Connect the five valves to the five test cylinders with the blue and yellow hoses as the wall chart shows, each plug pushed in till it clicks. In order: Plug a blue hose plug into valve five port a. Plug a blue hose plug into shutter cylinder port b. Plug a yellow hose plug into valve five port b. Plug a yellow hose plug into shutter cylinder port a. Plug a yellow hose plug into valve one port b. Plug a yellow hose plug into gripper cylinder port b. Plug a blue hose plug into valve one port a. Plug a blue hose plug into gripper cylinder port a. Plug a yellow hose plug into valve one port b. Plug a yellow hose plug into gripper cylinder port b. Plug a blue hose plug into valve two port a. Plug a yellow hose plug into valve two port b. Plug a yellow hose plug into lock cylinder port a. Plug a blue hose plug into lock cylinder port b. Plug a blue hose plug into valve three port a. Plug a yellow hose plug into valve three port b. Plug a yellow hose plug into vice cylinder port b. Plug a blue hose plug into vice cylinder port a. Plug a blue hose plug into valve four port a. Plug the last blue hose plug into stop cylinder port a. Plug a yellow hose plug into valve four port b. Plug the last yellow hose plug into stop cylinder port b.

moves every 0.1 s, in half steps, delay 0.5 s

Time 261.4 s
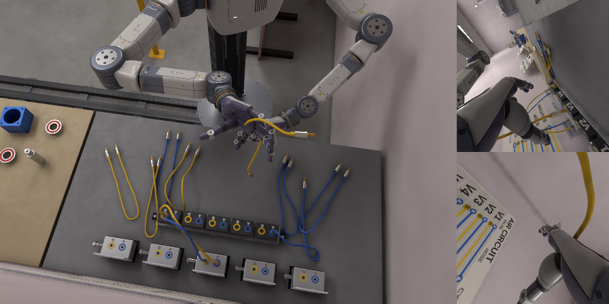C567 R497679327468464412595483473096t515464607i521629608m504630609r487630605l470624584e410703400 L514760357461527412591497459096t515512623i524394624m506394625r490460566l479461560e611719443

Rl500501500
Rl500501499
hold
Rl500501499
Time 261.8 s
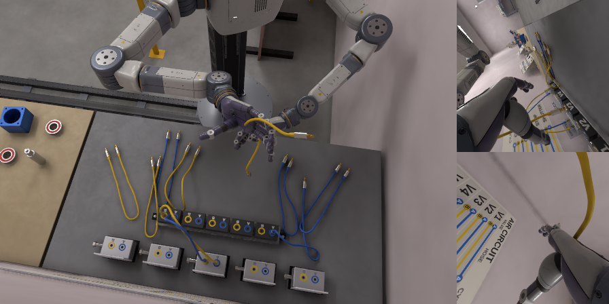C567 R497679327468464412595483473096t515464607i521629608m504630609r487630605l470623585e410703400 L514760357461527412591497459096t515512623i524394624m506394625r490460566l479461560e611719443

hold
hold
hold
hold
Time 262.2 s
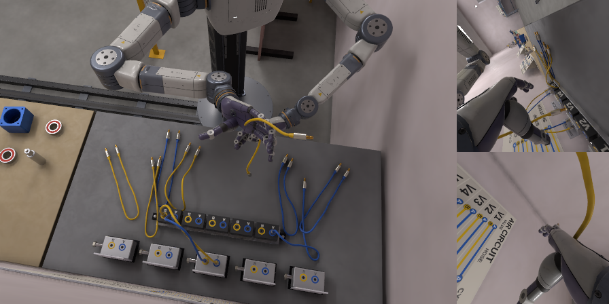C567 R497679327468464412595483473096t515464607i521629608m504630609r487630605l470624585e410703400 L514760357461527412591497459096t515512623i524394624m506394625r490460566l479461560e611719443

hold
hold
hold
hold
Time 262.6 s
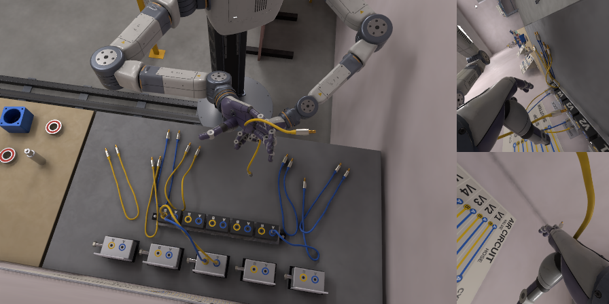C567 R497679327468464412595483473096t515464607i521629608m504630609r487630605l469625584e410703400 L514760357461527412591497459096t515512623i524394624m506394625r490460566l479461560e611719443

hold
hold
hold
hold
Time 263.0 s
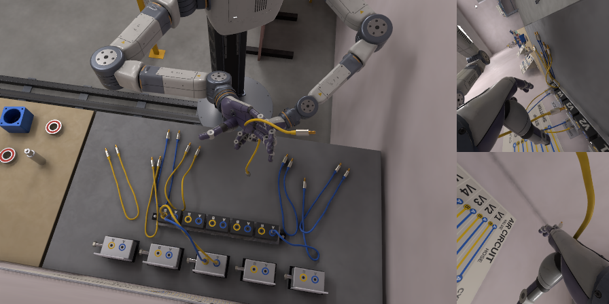C567 R497679327468464412595483473096t515464607i521629608m504630609r487630605l470625584e410703400 L514760357461527412591497459096t515512623i524394624m506394625r490460566l479461560e611719443

Rl500500501
hold
hold
hold
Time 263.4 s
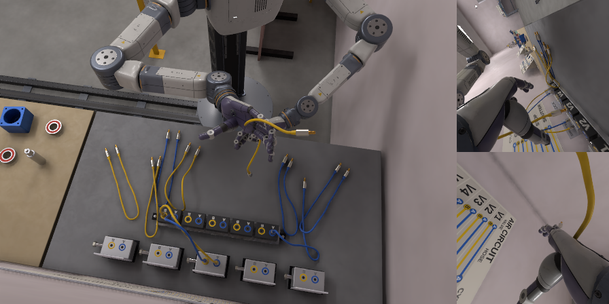C567 R497679327468464412595483473096t515464607i521629608m504630609r487630605l470625584e410703400 L514760357461527412591497459096t515512623i524394624m506394625r490460566l479461560e611719443

hold
hold
hold
hold
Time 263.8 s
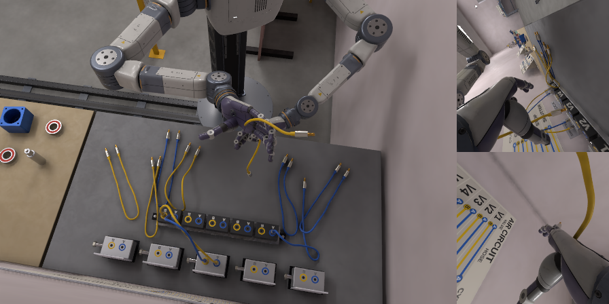C567 R497679327468464412595483473096t515464607i521629608m504630609r487630605l470624585e410703400 L514760357461527412591497459096t515512623i524394624m506394625r490460566l479461560e611719443

hold
Rl500501499
hold
hold
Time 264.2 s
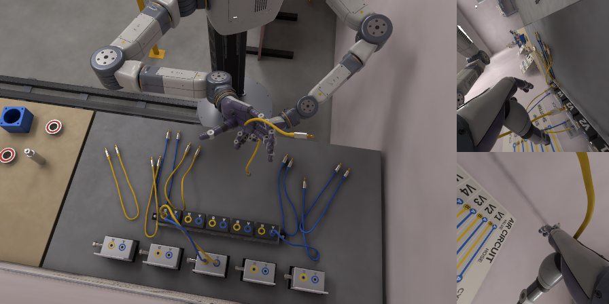C567 R497679327468464412595483473096t515464607i521629608m504630609r487630605l470624584e410703400 L514760357461527412591497459096t515512623i524394624m506394625r490460566l479461560e611719443

hold
hold
Rl500499500
hold
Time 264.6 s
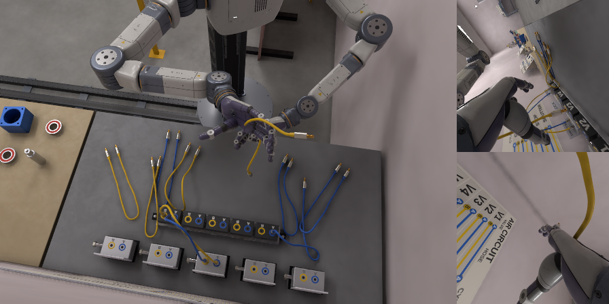C567 R497679327468464412595483473096t515464607i521629608m504630609r487630605l470624584e410703400 L514760357461527412591497459096t515512623i524394624m506394625r490460566l479461560e611719443

hold
Rl500501500
hold
hold
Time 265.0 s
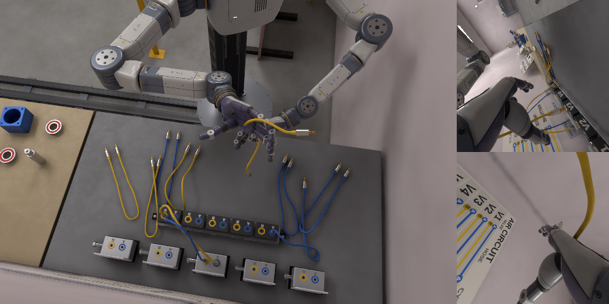C567 R497679327468464412595483473096t515464607i521629608m504630609r487630605l469625584e410703400 L514760357461527412591497459096t515512623i524394624m506394625r490460566l479461560e611719443

Rl500499501
hold
hold
hold
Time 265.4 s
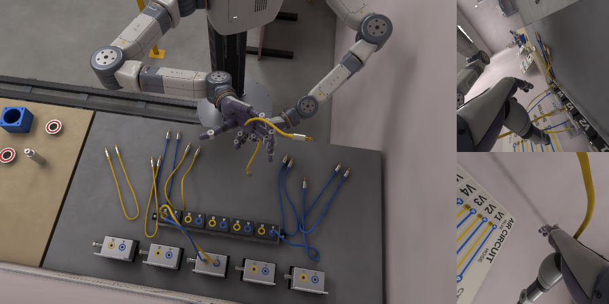C567 R497679327468464412595483473096t515464607i521629608m504630609r487630605l469624584e410703400 L514760357461527412591497459096t515512623i524394624m506394625r490460566l479461560e611719443

hold
hold
hold
Rl500501499
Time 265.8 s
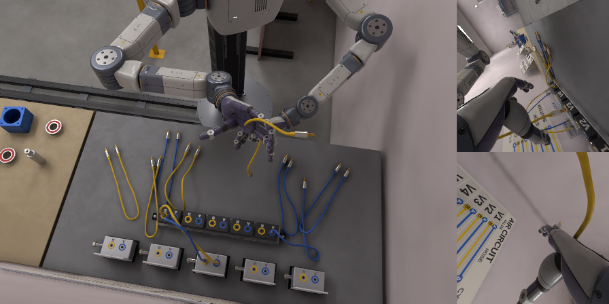C567 R497679327468464412595483473096t515464607i521629608m504630609r487630605l470624585e410703400 L514760357461527412591497459096t515512623i524394624m506394625r490460566l479461560e611719443

hold
hold
hold
hold
